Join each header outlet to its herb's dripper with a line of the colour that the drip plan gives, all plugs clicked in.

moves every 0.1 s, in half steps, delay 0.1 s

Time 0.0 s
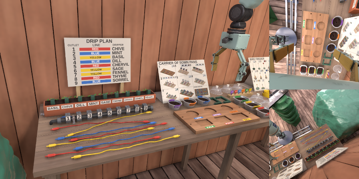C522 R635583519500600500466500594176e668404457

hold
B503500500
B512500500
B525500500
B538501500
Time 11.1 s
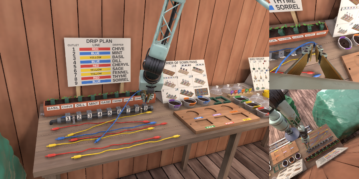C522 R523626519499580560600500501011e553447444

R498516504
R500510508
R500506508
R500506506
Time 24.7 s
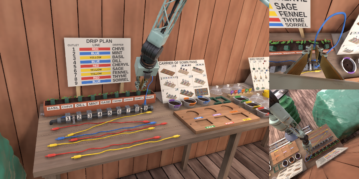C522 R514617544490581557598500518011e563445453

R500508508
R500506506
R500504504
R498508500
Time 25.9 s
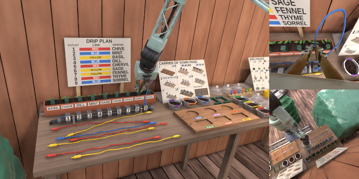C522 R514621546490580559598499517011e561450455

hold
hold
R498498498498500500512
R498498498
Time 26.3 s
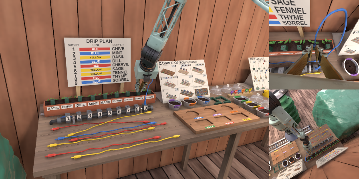C522 R514621546490581557598499518011e562449455

hold
hold
hold
R502486492
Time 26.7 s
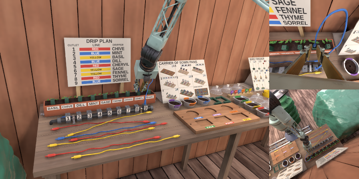C522 R513621545489581557598500518023e562449455

R503464476
R500442452500502500500
R495436432498504498500
R488446425496510498500
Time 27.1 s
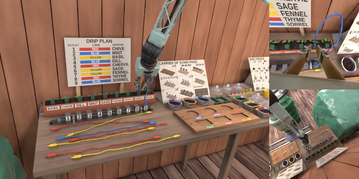C522 R514614540489581558598501518023e563442450

R482460425492518498500
R480472425490522498500
R474480427488524499500
R467490430484524501500
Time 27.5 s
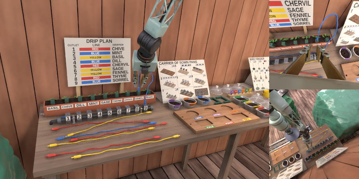C522 R510604525495583556600501508023e561433437

R461498436482524501500
R457502438480524503500
R455506438478524505500
R451512442476522509500
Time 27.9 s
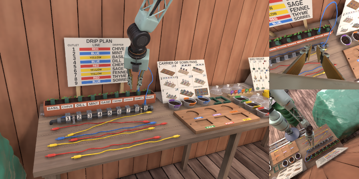C522 R503602511502588547599503490023e557432430

R449516443471522511500
R447518445469524513500
R445522447467522514500
R446522449465520516500
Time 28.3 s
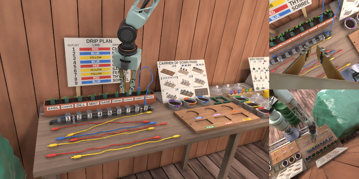C522 R493605499503595531596506473023e553435429

R448518451465520518500
R448518453465520520500
R450518454465520522500
R452516456465518524500
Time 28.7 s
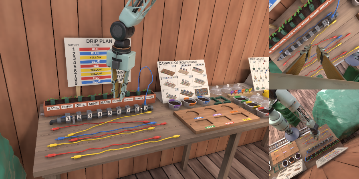C522 R482609488496599509590508456023e551439432

R452516458465518524500
R452516458465518524500
R452518458465518524500
R452516458467518526500
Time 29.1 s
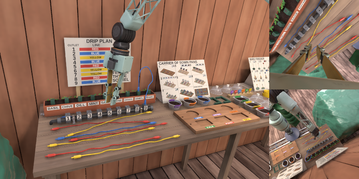C522 R472612479483598489582508443023e551444438

R452514460467518528500
R454516458469520528500
R454516458469522527500
R452514456471522527500
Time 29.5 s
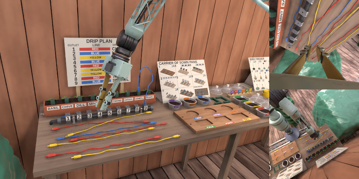C522 R462615469465590472572507431023e550449443

R450516458473522527500
R450518456475524529500
R448518455477528529500
R446524453479530527500
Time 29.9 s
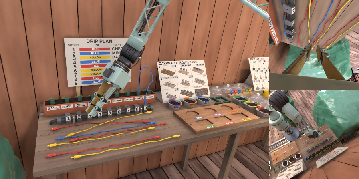C522 R452618459446577464559504419023e548456447

R444528453483530523500
R444536453487528521500
R446546453491524518500
R452556454495518512500
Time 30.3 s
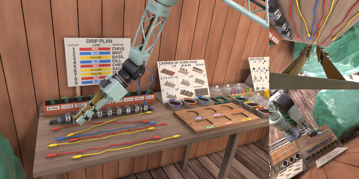C522 R440623449429563468541500409023e541464445

R460556464498510508500
R475548475
R488528491
hold
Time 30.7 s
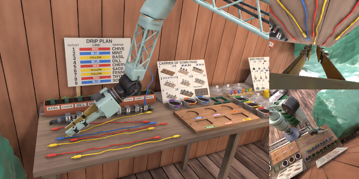C522 R432634441424558472534500406023e531474441

hold
hold
R478506493
R457510486
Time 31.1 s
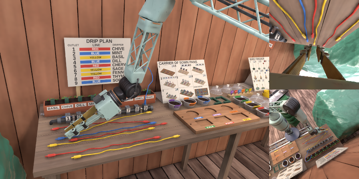C522 R432635441423558473533500406023e531476441

R443518479
R443520481500502502500
R453528484
R467536488
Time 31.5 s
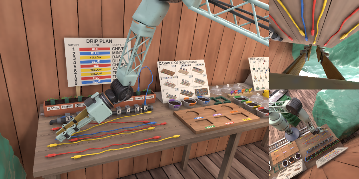C522 R421638437423558472534500406023e525481437

R484534495
R492526500
R498514500
hold
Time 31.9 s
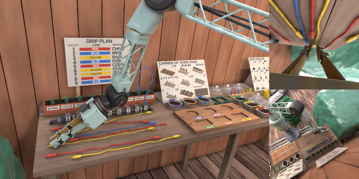C522 R416645436423557472534500406023e522488435

hold
R500500500
hold
R500500500500500500476
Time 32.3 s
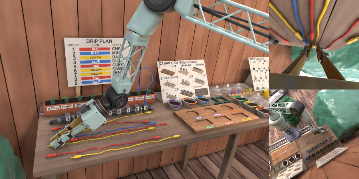C522 R416646436423557473533500406023e521488435

R500500500
hold
hold
hold
hold
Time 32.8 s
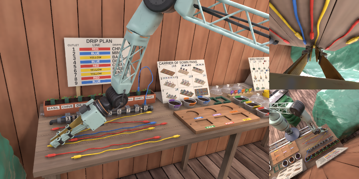C522 R416646436422557473533500406011e521489435

hold
hold
R506476506
R515452515500498498500
R531438528502490494500
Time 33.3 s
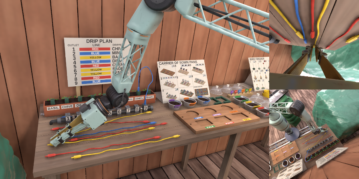C522 R417643437422557473533500405011e522487435

R538446538505480488500
R540460542507472484500
R538472538509466480500
R536484536515468481500
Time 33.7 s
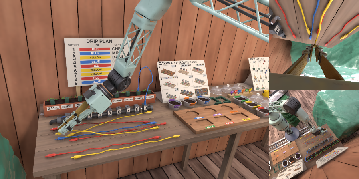C522 R425632444431564466546502411011e530476440

R534488536519470479500
R534490536521474479500
R532492536523476477500
R532492534525478477500
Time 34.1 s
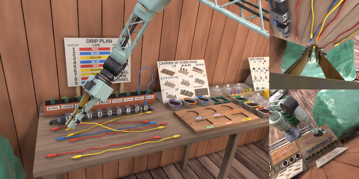C522 R432630451448576462564505423011e534471442

R530492532529478477500
R530494532529480477500
R530494532529480477500
R528492531531482477500
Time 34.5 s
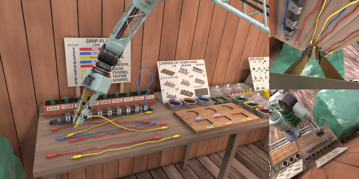C522 R438628457464588470576509435011e534466439

R527492531533482478500
R529494529535482478500
R529494529535482480500
R529492529535482482500
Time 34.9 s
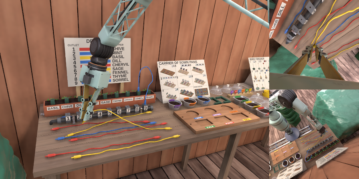C522 R444626464479597486585511448011e533462432

R530490532535482482500
R530492532535482482500
R528492531535482482500
R528492533535482482500
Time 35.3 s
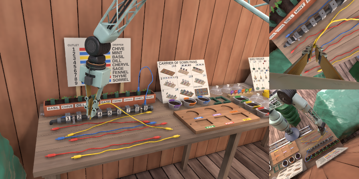C522 R451625470490599506592512463011e532457426

R530490534535480484500
R530490534535478486500
R532490534535478488500
R532490536533478488500
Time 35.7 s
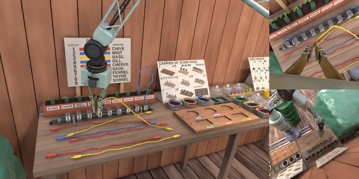C522 R457623478496596527597510480011e531454420

R532488536531476489500
R532488538529474489500
R534490538526474491500
R534490538524474495500
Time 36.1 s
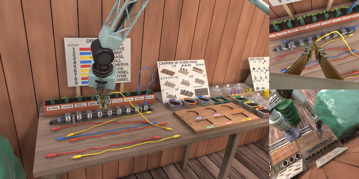C522 R464620485495590544600505500011e532451417

R536490536520474497500
R536490536516474497500
R536494538514476497500
R536498538510476498500
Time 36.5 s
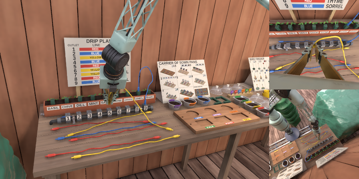C522 R471618493487583554598502519011e535447418

R542508540506478498500
R552522545502482498500
R548536542500488498500
R536544532
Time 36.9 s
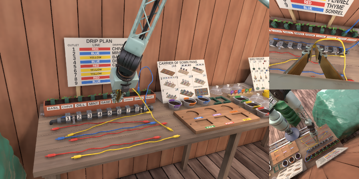C522 R481621502480581555594500534011e541446426

R519534515
R508516504
hold
R500500498
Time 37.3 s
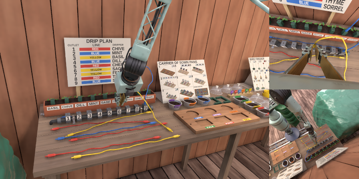C522 R484627505480581554594500535011e541450432

hold
hold
hold
R502506500504500502500
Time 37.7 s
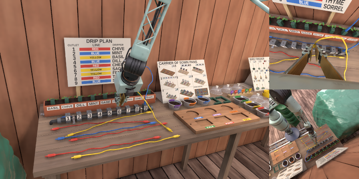C522 R484627505480582554594500535011e541450432

R502514500508500504500
R500514502
R498512506
R498506508
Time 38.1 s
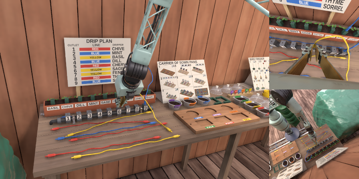C522 R485629505478579557594500535011e540452432

R498506508
R498504506
R498504504
R498508500
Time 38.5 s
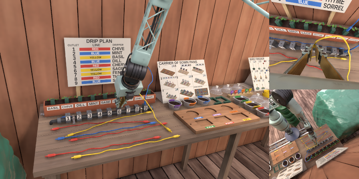C522 R484630507479579557594500535011e539454433

R500516498
R500526498
R500532498
R500528498
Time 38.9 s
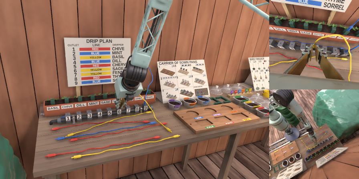C522 R484632507478578558594500535011e538456434

R500520500
R500506500
R502498500
R502496498
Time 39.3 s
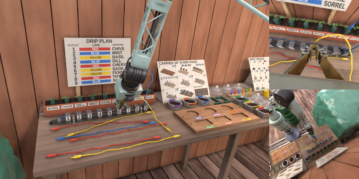C522 R484633507479579558594500534011e537457434

hold
hold
hold
hold
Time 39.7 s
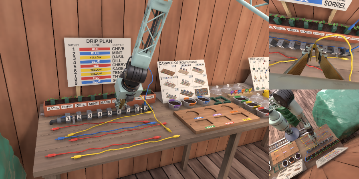C522 R484633507479579557594500535011e538456434

hold
R500498500500500500513
hold
hold
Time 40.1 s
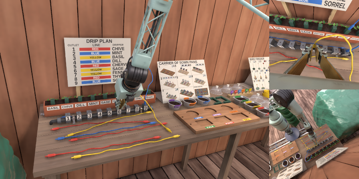C522 R484633506478579557594501535011e538456434

R500498498
hold
hold
R502494496
